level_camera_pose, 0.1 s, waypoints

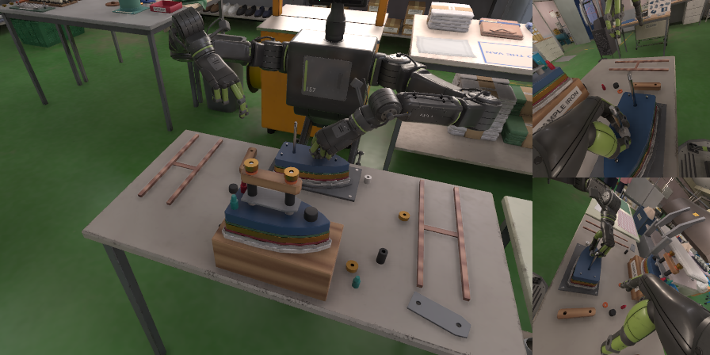R -102 443 842, 4 100 3, 72 0 -69, 96, tips 15 -12 123, 24 104 125, 6 106 125, -10 40 66, -21 39 60. L 158 570 800, -14 92 36, 94 1 33, 12, tips 15 -31 124, 25 -58 126, 6 -58 125, -10 -43 56, -22 -42 51. Base. Camera 667, 0 64 77, 100 0 0
R475611461504600503572500431096t500500500i500500500m500500500r500500500l500500500 L540642450486592536594501533012t500500500i500500500m500500500r500500500l500500500 B500500500

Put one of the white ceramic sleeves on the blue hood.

R474611461503600502572499431096i500503499m500501500 L540644450486592536594501534000t503482494i497511496m500506497l501501501 B500501500
